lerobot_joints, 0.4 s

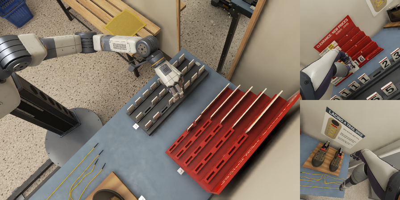R joints 125 18 -83 94 -91 97 -104, 498 6 506, 0 0 -100, 100 0 0, 96, tips 15 -12 123, 21 106 124, 4 106 125, -13 107 122, -28 104 102. L joints -24 40 52 97 79 -55 -37, 409 631 137, 42 2 -91, -91 -4 -42, 0, tips 20 -60 114, 23 -73 127, 4 -69 128, -9 -33 67, -20 -33 62. Torso joints 722. Base. Camera 713 439 990, -37 10 -92, 55 82 -13
{"right_j1.pos": 125.0, "right_j2.pos": 18.1, "right_j3.pos": -82.7, "right_j4.pos": 94.2, "right_j5.pos": -91.4, "right_j6.pos": 96.8, "right_j7.pos": -104.1, "right_grip.pos": 100, "right_thumb_x.pos": 14.9, "right_thumb_y.pos": -12.0, "right_thumb_z.pos": 123.1, "right_index_x.pos": 21.1, "right_index_y.pos": 105.6, "right_index_z.pos": 124.2, "right_middle_x.pos": 3.9, "right_middle_y.pos": 106.3, "right_middle_z.pos": 125.3, "right_ring_x.pos": -12.5, "right_ring_y.pos": 106.7, "right_ring_z.pos": 121.6, "right_little_x.pos": -28.1, "right_little_y.pos": 104.4, "right_little_z.pos": 102.2, "left_j1.pos": -23.5, "left_j2.pos": 40.0, "left_j3.pos": 52.0, "left_j4.pos": 96.8, "left_j5.pos": 78.5, "left_j6.pos": -54.6, "left_j7.pos": -36.7, "left_grip.pos": 0, "left_thumb_x.pos": 19.7, "left_thumb_y.pos": -60.2, "left_thumb_z.pos": 113.9, "left_index_x.pos": 22.7, "left_index_y.pos": -72.9, "left_index_z.pos": 126.9, "left_middle_x.pos": 3.6, "left_middle_y.pos": -68.8, "left_middle_z.pos": 127.5, "left_ring_x.pos": -9.3, "left_ring_y.pos": -32.6, "left_ring_z.pos": 66.9, "left_little_x.pos": -19.8, "left_little_y.pos": -33.5, "left_little_z.pos": 62.5, "t1.pos": 722.2, "forward.pos": 0.0, "left.pos": 0.0, "turn_left.pos": 0.0}

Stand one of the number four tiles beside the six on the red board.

{"right_j1.pos": 124.9, "right_j2.pos": 18.2, "right_j3.pos": -82.7, "right_j4.pos": 94.3, "right_j5.pos": -91.4, "right_j6.pos": 96.8, "right_j7.pos": -104.1, "right_grip.pos": 100, "right_thumb_x.pos": 14.9, "right_thumb_y.pos": -12.0, "right_thumb_z.pos": 123.1, "right_index_x.pos": 21.1, "right_index_y.pos": 105.6, "right_index_z.pos": 124.3, "right_middle_x.pos": 3.9, "right_middle_y.pos": 106.3, "right_middle_z.pos": 125.3, "right_ring_x.pos": -12.6, "right_ring_y.pos": 106.7, "right_ring_z.pos": 121.6, "right_little_x.pos": -28.1, "right_little_y.pos": 104.4, "right_little_z.pos": 102.2, "left_j1.pos": -13.7, "left_j2.pos": 40.4, "left_j3.pos": 35.7, "left_j4.pos": 97.2, "left_j5.pos": 65.5, "left_j6.pos": -47.5, "left_j7.pos": -25.6, "left_grip.pos": 0, "left_thumb_x.pos": 19.6, "left_thumb_y.pos": -63.8, "left_thumb_z.pos": 111.7, "left_index_x.pos": 22.4, "left_index_y.pos": -70.6, "left_index_z.pos": 126.3, "left_middle_x.pos": 3.8, "left_middle_y.pos": -66.2, "left_middle_z.pos": 126.9, "left_ring_x.pos": -9.6, "left_ring_y.pos": -32.6, "left_ring_z.pos": 67.1, "left_little_x.pos": -18.5, "left_little_y.pos": -34.1, "left_little_z.pos": 62.7, "t1.pos": 722.2, "forward.pos": 0.0, "left.pos": -0.1, "turn_left.pos": 0.0}
